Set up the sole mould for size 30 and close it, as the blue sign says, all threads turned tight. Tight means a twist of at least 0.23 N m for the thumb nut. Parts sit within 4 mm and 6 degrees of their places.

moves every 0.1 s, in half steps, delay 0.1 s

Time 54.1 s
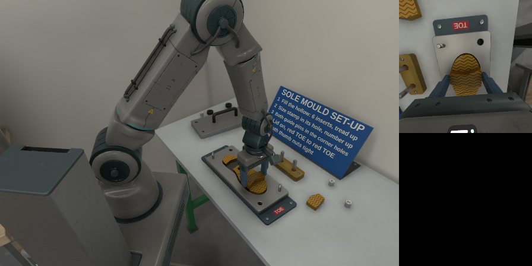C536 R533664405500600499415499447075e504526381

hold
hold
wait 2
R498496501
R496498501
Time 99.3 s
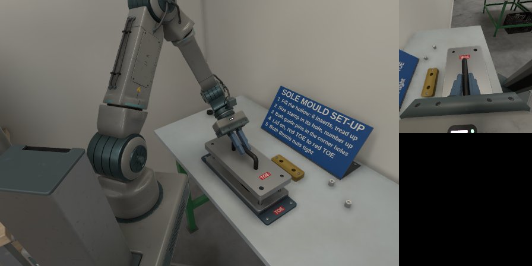C536 R527642415542563434416500446014e468527428

R498494501
R498494501
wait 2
R498498501
R498504501
R498506501
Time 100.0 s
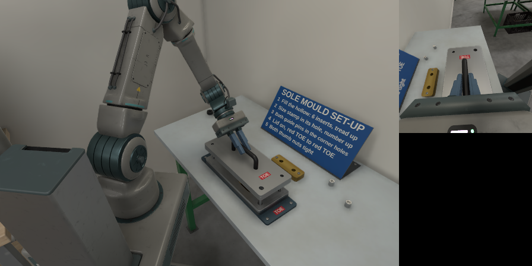C536 R527642415542562434416500446014e468527429

R498506501
R498506501
R498506501
R498506501
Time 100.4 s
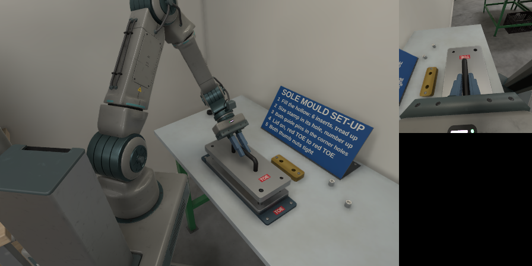C536 R527644415542562434416500446014e469529430

R498506501
R498504501
R498504501
R498506501e510508503
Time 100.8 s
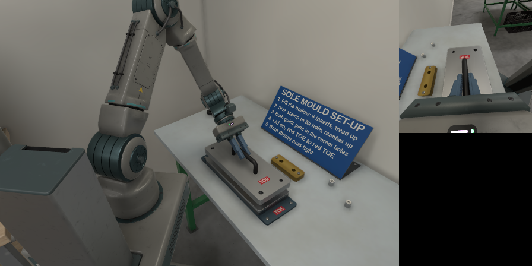C536 R527647415542562434416500446014e470531432

R498506501e510508503
R500506500e504508505
R498504501
R498504501
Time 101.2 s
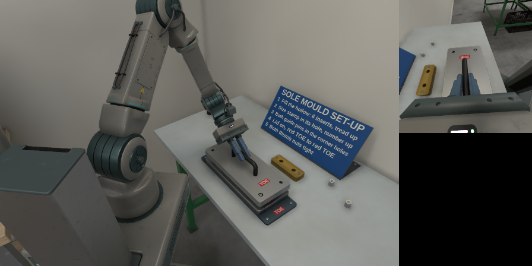C536 R527649415542562434416500446014e471533433

R498506501
R500506500
R498506501
R498504501
